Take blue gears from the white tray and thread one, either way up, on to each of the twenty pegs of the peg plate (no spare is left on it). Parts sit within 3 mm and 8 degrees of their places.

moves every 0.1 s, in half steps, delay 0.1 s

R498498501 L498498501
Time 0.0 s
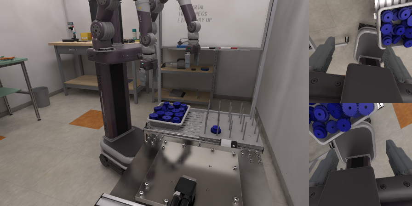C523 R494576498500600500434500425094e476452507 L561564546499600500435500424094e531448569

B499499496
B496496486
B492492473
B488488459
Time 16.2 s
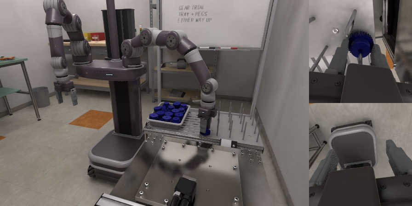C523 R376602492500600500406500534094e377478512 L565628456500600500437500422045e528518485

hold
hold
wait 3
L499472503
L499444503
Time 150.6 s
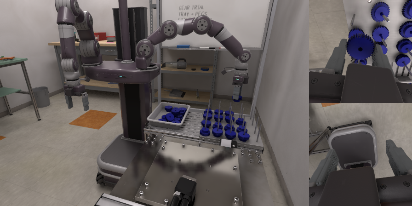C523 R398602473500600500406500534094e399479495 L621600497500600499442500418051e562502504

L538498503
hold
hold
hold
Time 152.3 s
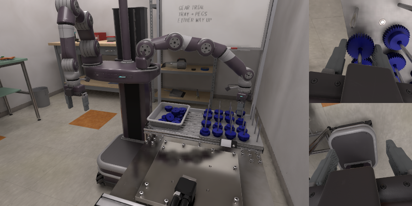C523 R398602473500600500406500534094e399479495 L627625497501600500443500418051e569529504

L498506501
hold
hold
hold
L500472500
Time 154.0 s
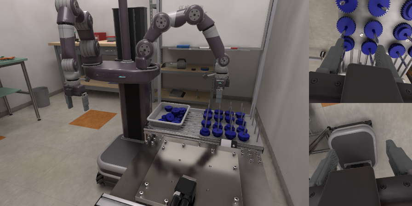C523 R398602473500600500406500534094e399479495 L591604498502600500463500407062e551489504

L386498503499480503500
L386498503501480502500
L386498503501480502500
L386498503499480503500
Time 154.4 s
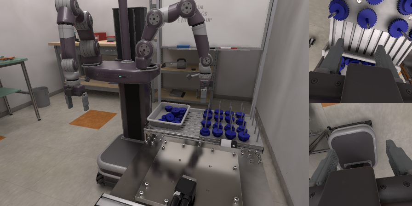C523 R398602473500600500406500534094e399479495 L568604499501600500477500403062e541482504

L387500505499480503500
L389500504501480502500
L393498505501480502500
L412498503501484502500e472492490
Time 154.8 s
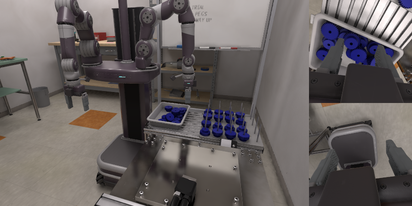C523 R398602473500600500406500534094e399479495 L545604500501600500492500400062e533478503

L435498502499488503500e483496490
L466498502e494498496
L487498501e502500499
Le502500499
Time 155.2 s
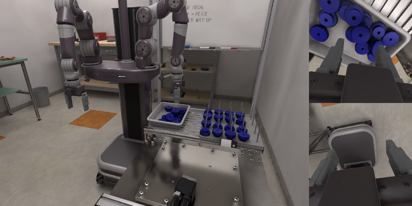C523 R398602473500600500406500534094e399479495 L531604500500600500501500400062e529477501

hold
L498502501
L498520501
L498540501
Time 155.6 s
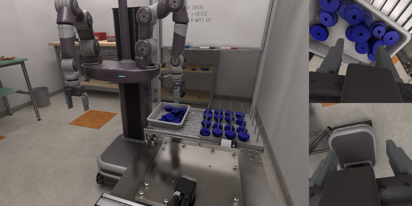C523 R398602473500600500406500534094e399479495 L531604500500600500501500400062e530477501

L500552500
L500554500
L500546500
L498536501
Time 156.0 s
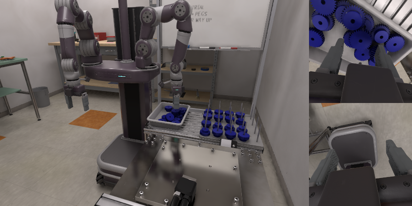C523 R398602473500600500406500534094e399479495 L531614500499600500501500400062e537487498

L498530501
L498526501
L498516501
hold
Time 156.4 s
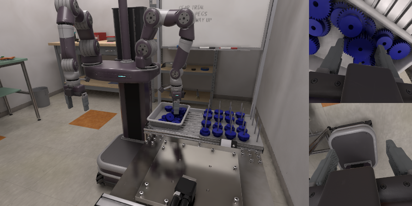C523 R398602473500600500406500534094e399479495 L531621500500600500500500400062e541495496

hold
L498498501500500500480
hold
L501498502
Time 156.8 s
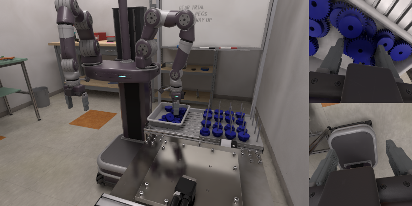C523 R398602473500600500406500534094e399479495 L531622500500600500500500400051e541496496

hold
hold
hold
L498476501
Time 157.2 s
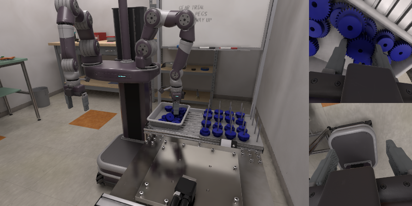C523 R398602473500600500406500534094e399479495 L531622500500600500500500400050e541496496

L499452498
L513432490500502500500
L528426479500506500500
L551438463500510500500
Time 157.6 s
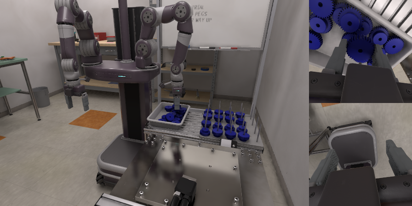C523 R398602473500600500406500534094e399479495 L533612498500600500499500400050e537487497

L571458448500512500500
L583468440500514500500
L583470440500514500500
L582472438499514498500
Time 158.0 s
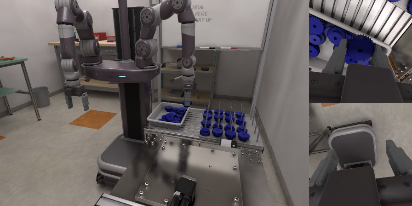C523 R398602473500600500406500534094e399479495 L548603488500600500490500400050e533478495

L585476439498516496500
L587484439498516494500
L587494439497514493500
L588498436496514491500
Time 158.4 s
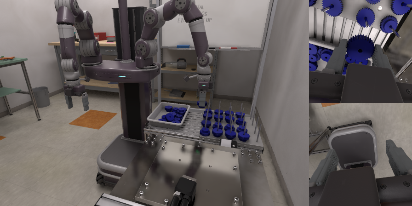C523 R398602473500600500406500534094e399479495 L568600473502600500478500402050e538480489

L586498437493514490500
L587496439493514490500
L587496439496514491500
L588498436496514491500
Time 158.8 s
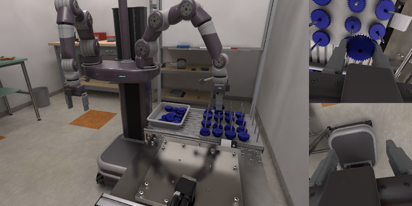C523 R398602473500600500406500534094e399479495 L584600462507600497470499405050e543485485

L588498436495516489500
L587498439495516489500
L587498439496514491500
L587498439496514491500
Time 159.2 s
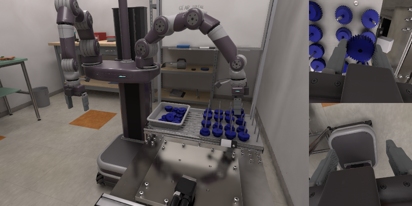C523 R398602473500600500406500534094e399479495 L602600449512599494459499409050e549495479

L583498440496514491500
L566498452496512491500
L549498466495508493500
L527496482496504495500
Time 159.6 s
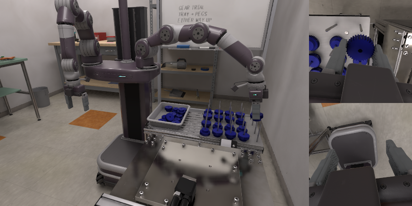C523 R398602473500600500406500534094e399479495 L618600437516598491451500413050e555510475

hold
hold
hold
hold
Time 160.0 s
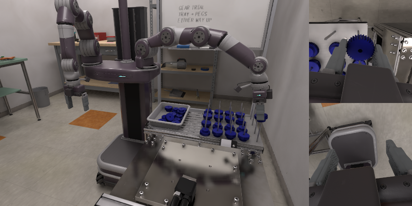C523 R398602473500600500406500534094e399479495 L620600436517598489450499413050e557514474

hold
L499500503
L502504504
L503508503
L503508503
L502510504
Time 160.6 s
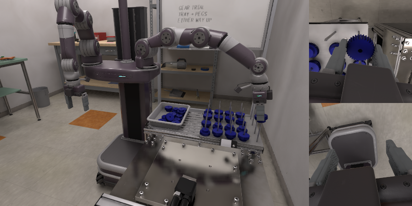C523 R398602473500600500406500534094e399479495 L621601436517598489450499413050e557515474

L502508504
L501508502
L501508502
L499510503
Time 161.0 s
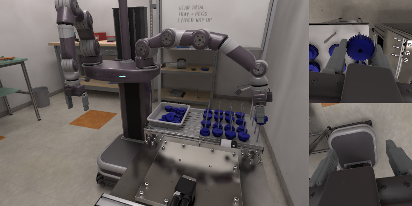C523 R398602473500600500406500534094e399479495 L621604436517598489450499413050e557517474

L499508503
L498504501
L498500501
hold
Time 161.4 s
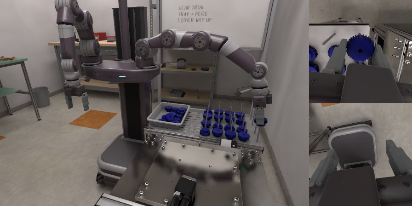C523 R398602473500600500406500534094e399479495 L622606436517598489450499413050e558519474

hold
L500510500
L504524498
L506536498
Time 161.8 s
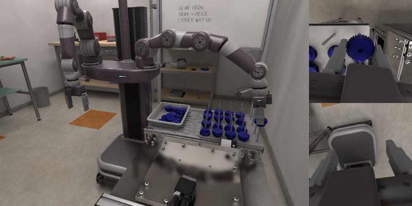C523 R398602473500600500406500534094e399479495 L621607436517598489450499413050e558520474

L506544498
L503568501
L501582502
L499570503
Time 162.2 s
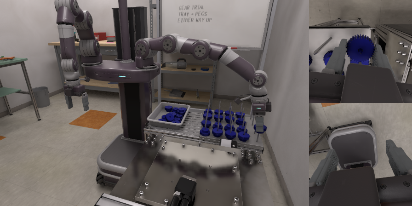C523 R398602473500600500406500534094e399479495 L622617436516598490450499413050e559531473

L499546503501500497510
L499522503501500497509
hold
hold
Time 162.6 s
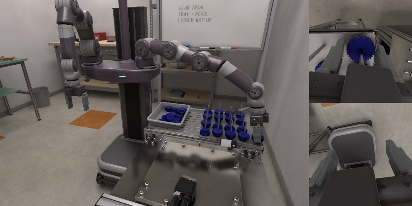C523 R398602473500600500406500534094e399479495 L622628436517598490450500413059e558543473

hold
hold
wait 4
L498470501
L498442501
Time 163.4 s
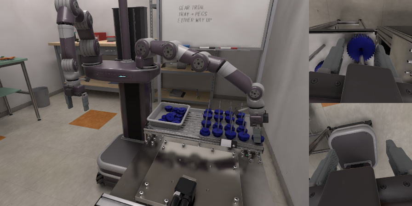C523 R398602473500600500406500534094e399479495 L622629436517598490450500413059e558543473

L495412504
L490402511
L469410529502500504500
L444434548502500506497
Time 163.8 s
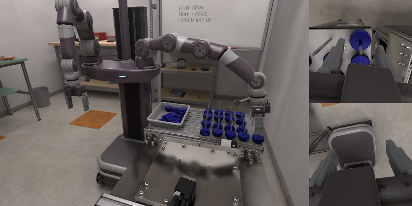C523 R398602473500600500406500534094e399479495 L622614436518598490450500413059e558525473

L426462565503500507500
L416484573503500507500
L412496575505500507500
L412500575505500507497
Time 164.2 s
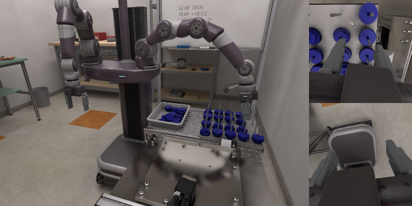C523 R398602473500600500406500534094e399479495 L608605448515598491450499413056e553503479

L413500577506500508500
L413498577
L412498575503500507500
L412498575503500507497
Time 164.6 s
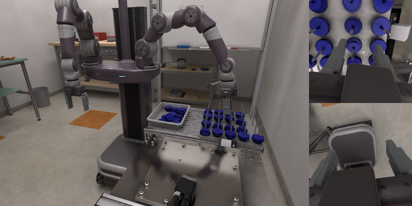C523 R398602473500600500406500534094e399479495 L591604463512599493450500413053e547491485

L413500577506500508500
L413500577506500508500
L412500575505500507500
L412498575505500507497
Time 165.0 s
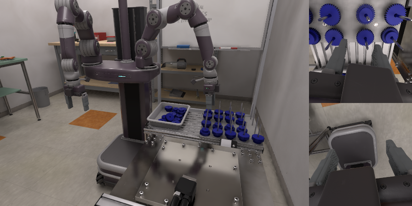C523 R398602473500600500406500534094e399479495 L573604478507600495450500413050e541484492

L412498575505500507500
L414500574503500507500
L414500574503500507500
L418498572504500505500
